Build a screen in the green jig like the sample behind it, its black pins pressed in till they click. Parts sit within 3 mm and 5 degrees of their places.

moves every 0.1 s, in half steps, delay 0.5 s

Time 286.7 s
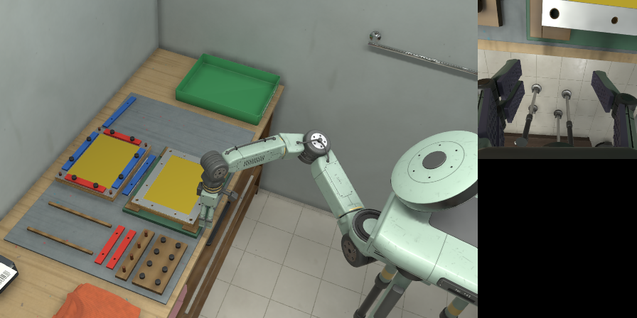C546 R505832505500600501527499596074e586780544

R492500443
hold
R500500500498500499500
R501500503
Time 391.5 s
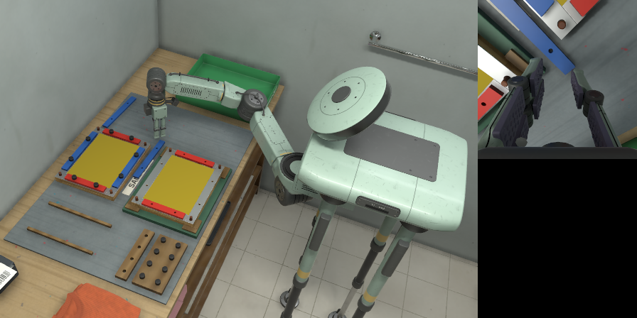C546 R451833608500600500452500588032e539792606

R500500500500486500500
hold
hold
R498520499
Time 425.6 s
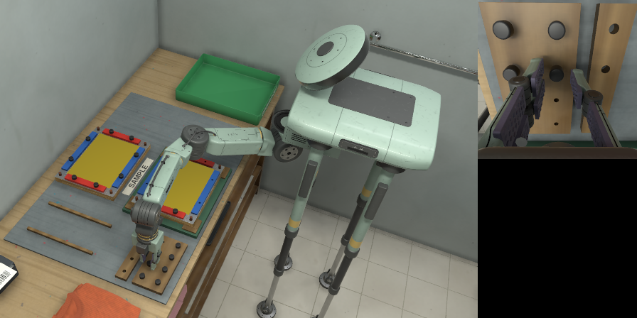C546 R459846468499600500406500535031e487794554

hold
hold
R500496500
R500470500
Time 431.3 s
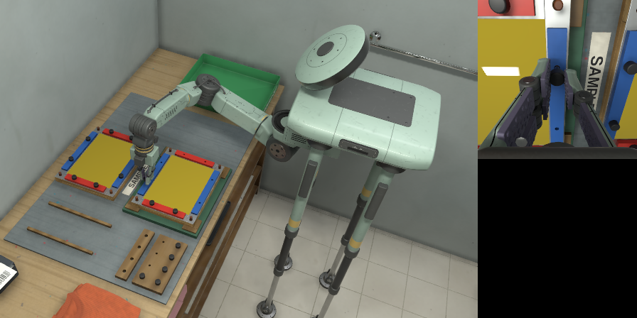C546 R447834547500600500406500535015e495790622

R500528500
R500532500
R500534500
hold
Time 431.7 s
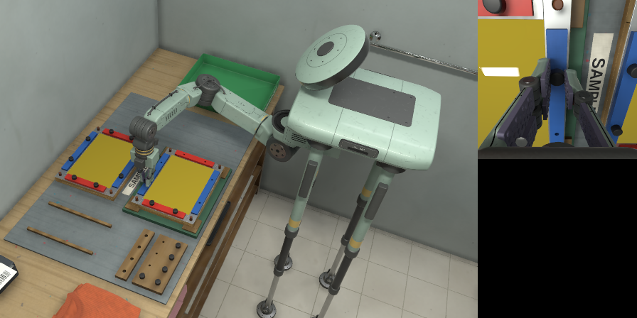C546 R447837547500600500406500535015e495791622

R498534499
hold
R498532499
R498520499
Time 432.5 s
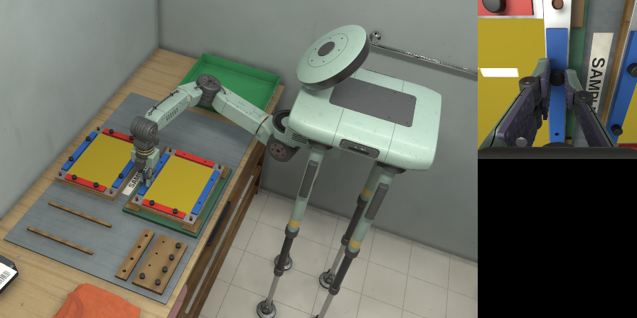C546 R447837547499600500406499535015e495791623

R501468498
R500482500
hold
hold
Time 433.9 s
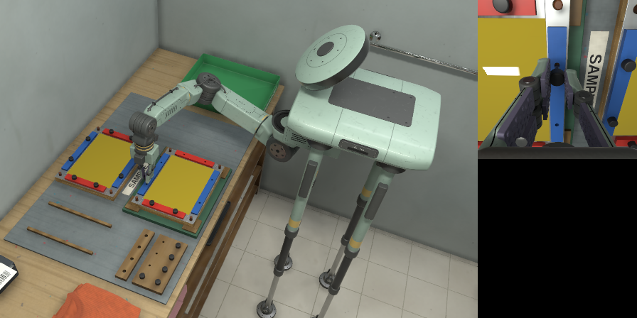C546 R447832547500600500406500535015e495789622

R499516502
R500520500
R500526500
R500532500
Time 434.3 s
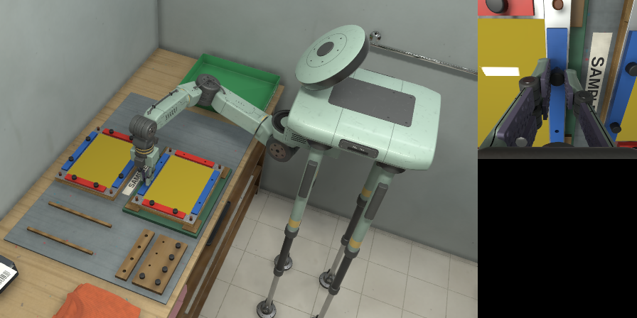C546 R447836547500600500406500535015e495791622

hold
hold
R500520500e500500500
R500506500
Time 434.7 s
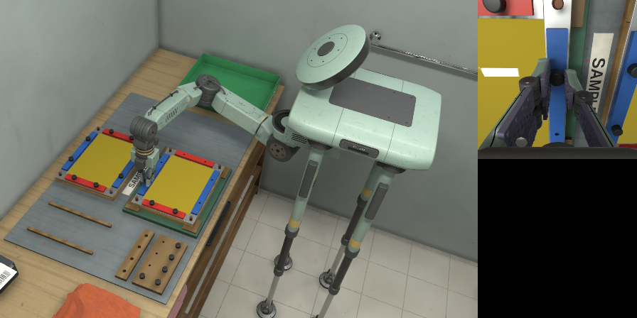C546 R447837547499600499406500535015e495792623

R500492500
R500478500
R500468500
R500470500
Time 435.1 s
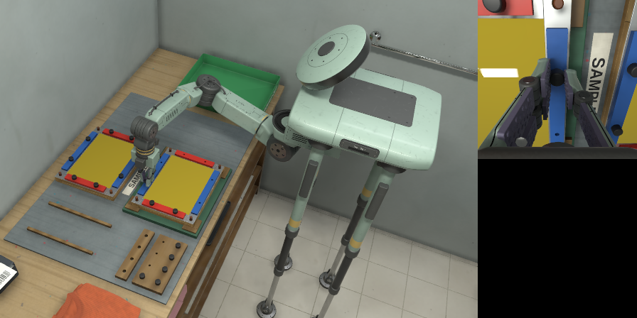C546 R447837547499600499406499535015e495792623

R500482500
R500494500
hold
hold
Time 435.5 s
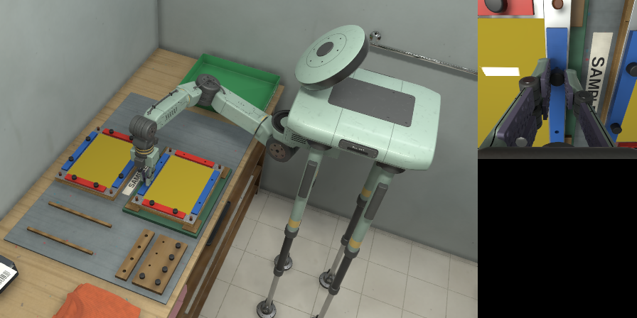C546 R447835547500600500406500535015e495790622

R500508500
R500516500
R500520500
R500516500
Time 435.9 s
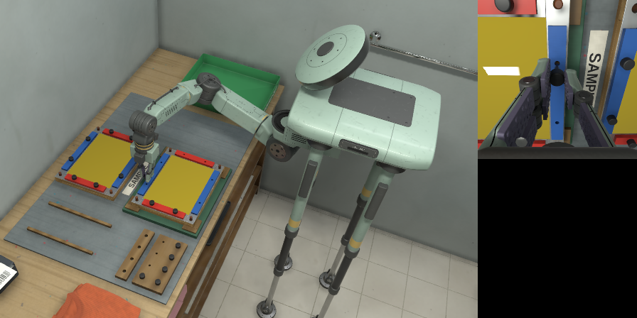C546 R447831547500600500406500535015e495788622

R501514503e503498504
R501512503e503498504
R499510502
R500512500
R500512500
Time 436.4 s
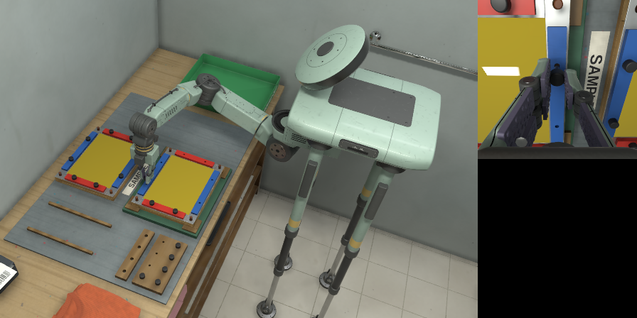C546 R447833547500600500406500535015e495790622

R497510501
R498508499
hold
R501506498
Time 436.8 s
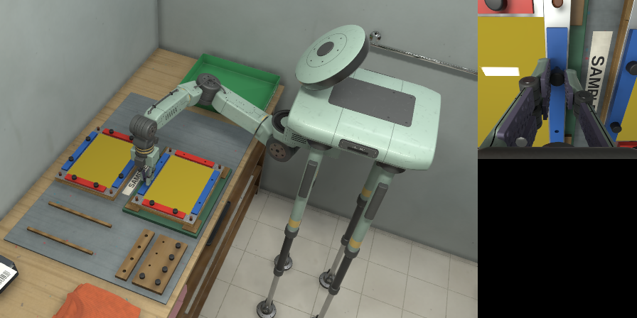C546 R447836548500600500406500535015e495790623

R503506499
R502506501
R501506503
R499510502
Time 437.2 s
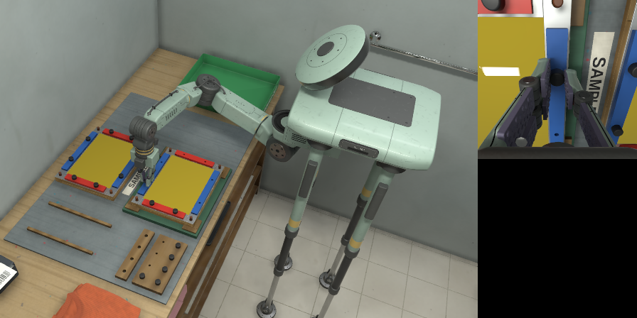C546 R447837548500600500406500535015e495791623

R500512500
R500518500
R500522500
R500520500
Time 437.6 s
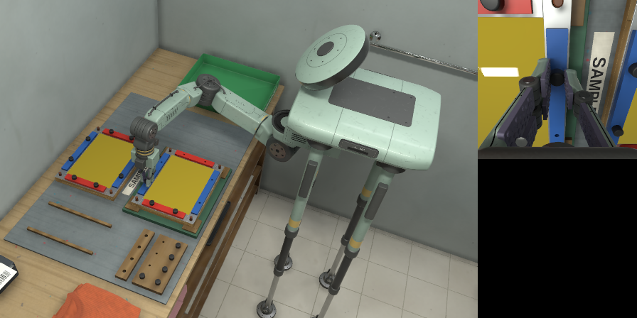C546 R447838548499600500406500535015e495791623

hold
R500512500
hold
R500510500
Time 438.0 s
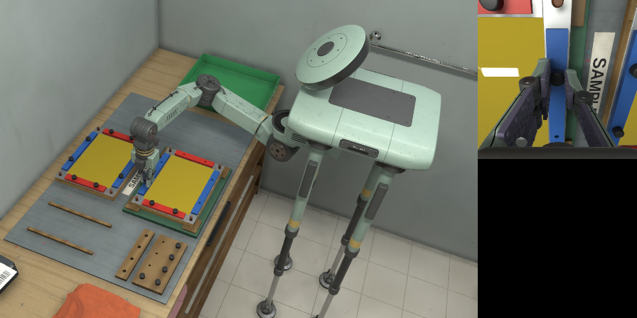C546 R447838548500600500406500535015e495792623

R500508500
R500504500501500498513
hold
R500502500500500500500
hold
R501496498
R500478487
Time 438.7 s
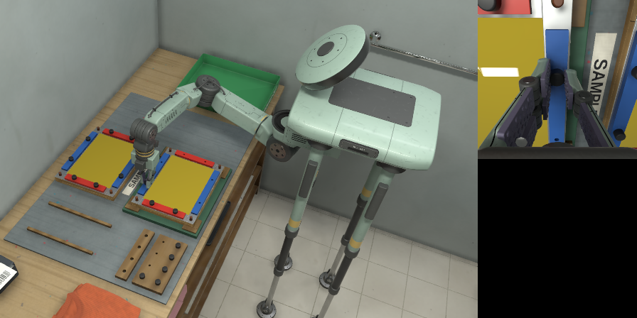C546 R447839548500600500406500535015e495793623

R502460471
R505470435e481476447
R509490398e470482420
R510500376e466490402
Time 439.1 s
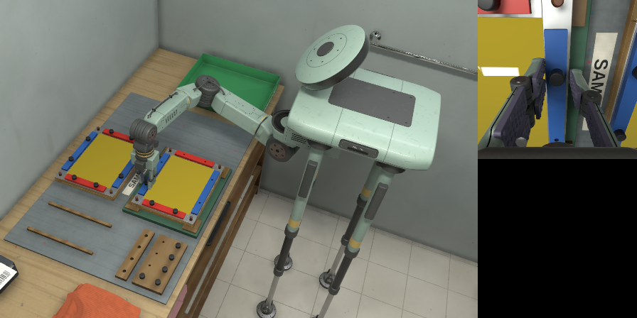C546 R447840548500600500406500535029e495793623

R510500376e469498397
R511500374e477496395
R511500374e483496391
R511500374e489502385
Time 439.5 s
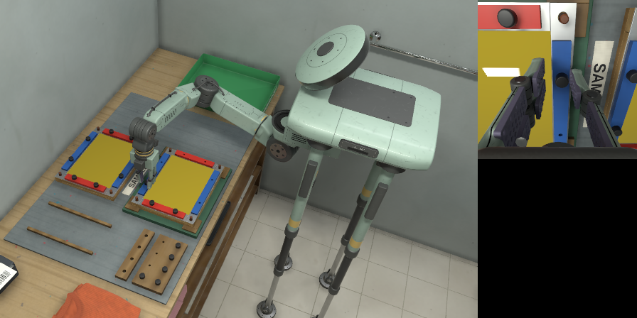C546 R448834541500600500406500535029e493789617

R510502379e498502385
R511504377e506504383
R511506374e514508376
R509516378e523514376
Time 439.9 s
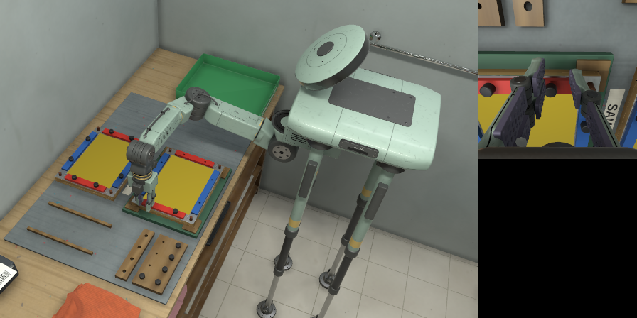C546 R450834514501600500406500535029e486788595

R509524382e533518375
R507530397e537522388
R506532417e536522406
R503522452
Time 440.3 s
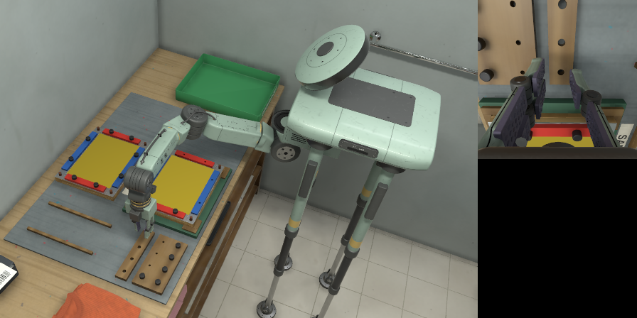C546 R452834487501600500406501535029e486788569

hold
R497500501
hold
R498502499
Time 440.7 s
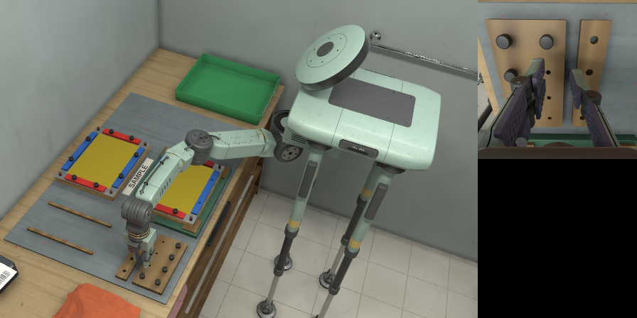C546 R454839463501600501406501535029e492792543

R497514501
R499526502
R500528500
R500522500500502500472
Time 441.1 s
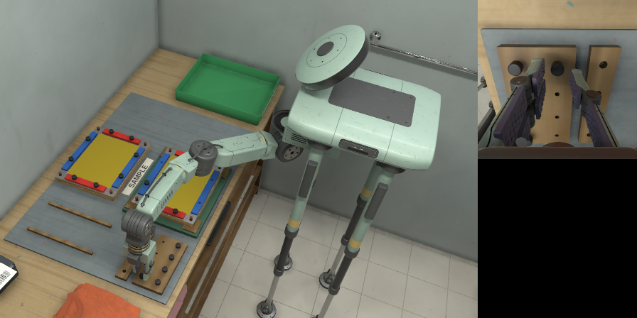C546 R455841457500600500406500535029e495794536

R500514500
R499506502500500500500
hold
hold
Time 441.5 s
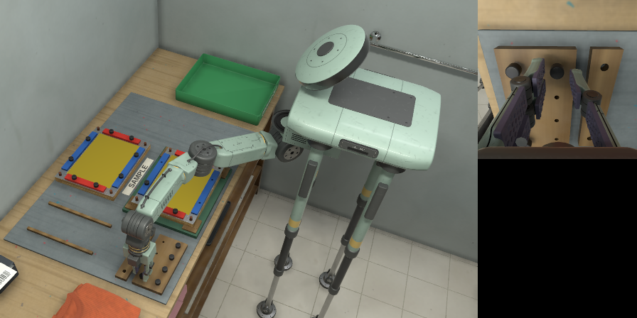C546 R455844457500600500406500535029e495795537

hold
R500494500
R500470500
R500442504
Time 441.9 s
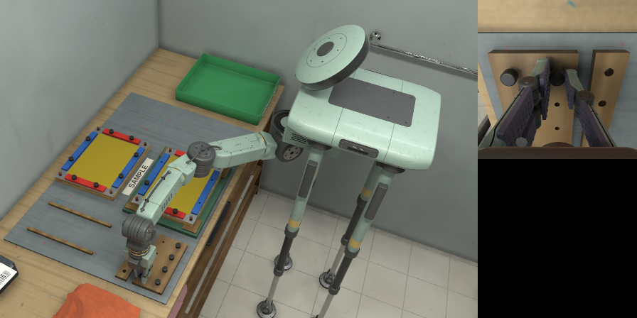C546 R454847457500600500406500535017e494797537

R501424528
R501422557e482452559
R500446589e467460600
R501474612e462476627
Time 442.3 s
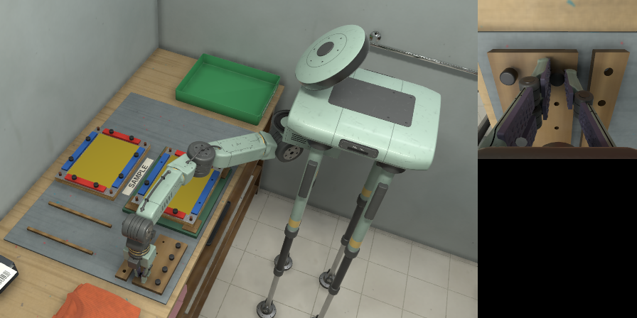C546 R454847457500600500406500535016e494797537

R503496622e466492636
R504502624e477494633
R504502624e488498629
R503502622e499498622
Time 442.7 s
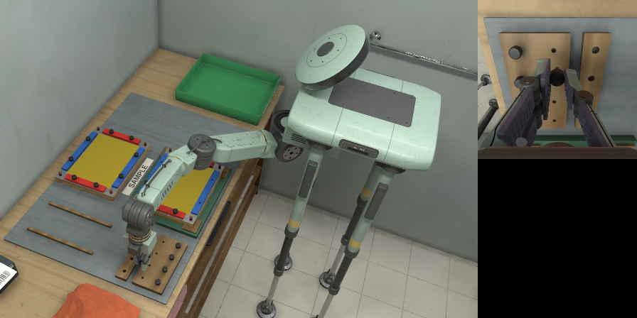C546 R455833462499600500406500535015e493789543

R503504622e506500616
R503504622e514502614
R504504624e521504613
R503502622e528506608
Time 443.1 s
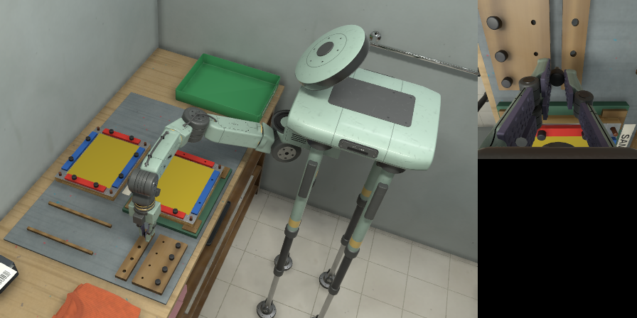C546 R455829487499600499406499535015e486785571

R502502624e536508607
R502504624e539512600
R502504619e545512594
R502502619e551512591
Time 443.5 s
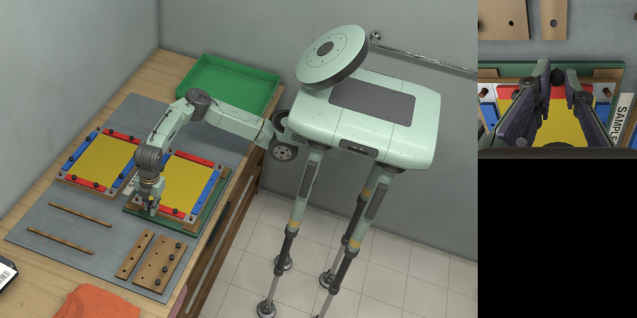C546 R456830513499600500406499535015e487785597

R504502624e557514589
R503502622e558512578
R501502600e558488561
R502502578e552476543
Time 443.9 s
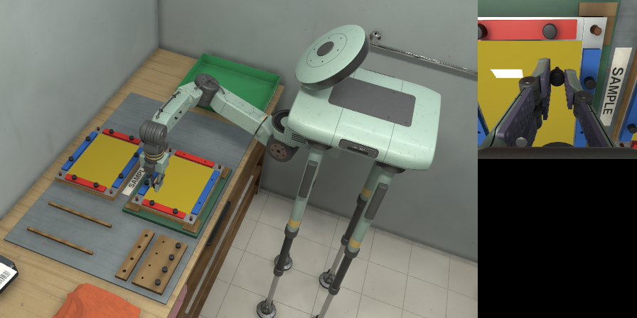C546 R456830539499600499406500535015e495787620

R501500541
hold
hold
R500500500
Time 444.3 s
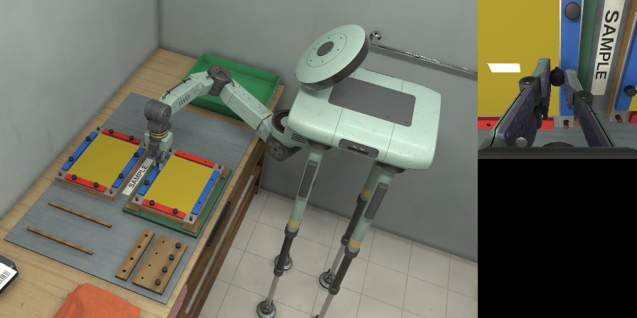C546 R457830565500600499406500535015e506790638

R500502500
R500508500
R501516498
R503518499
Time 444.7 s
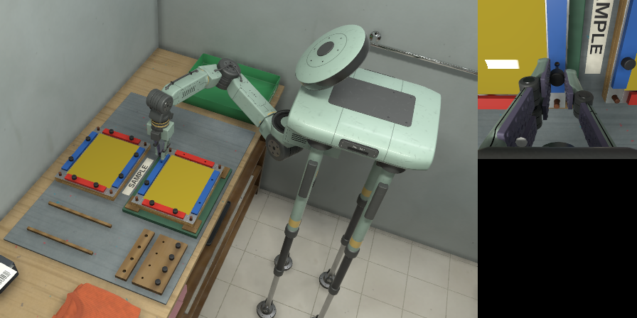C546 R457831575500600500406500535015e513787644

R502518501
R500516500
R500516500
R500514500
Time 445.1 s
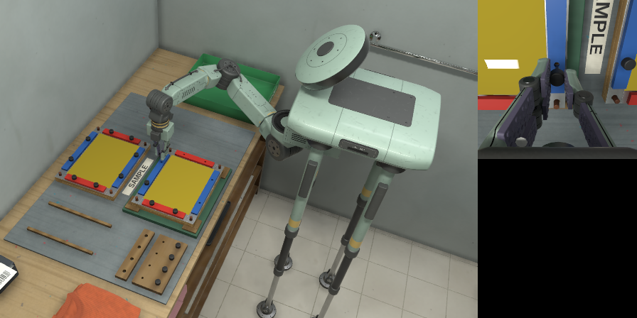C546 R457831575500600500406500535015e513787644

R500516500
R500520500
R500520500
R500520500e503502504
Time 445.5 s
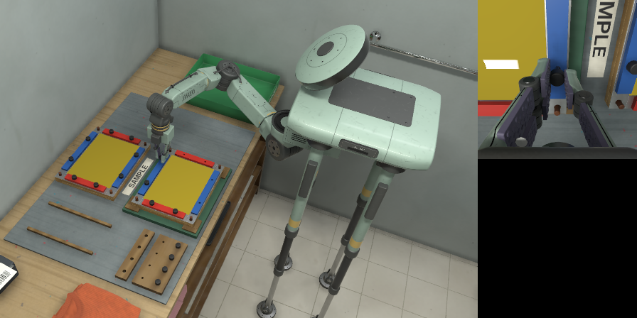C546 R458835575500600500406500535015e513789645

R500524500
hold
hold
hold
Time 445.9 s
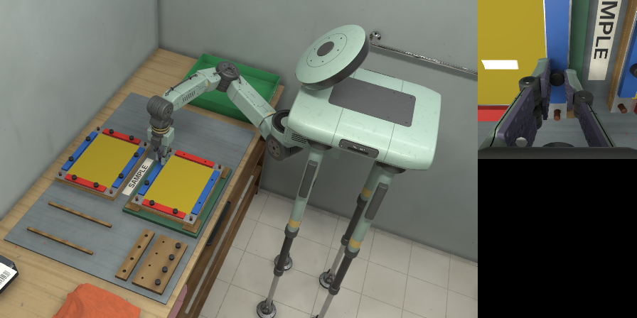C546 R458838575500600500406500535015e513791645

R500508500
R500504500500500500512
hold
R500502500
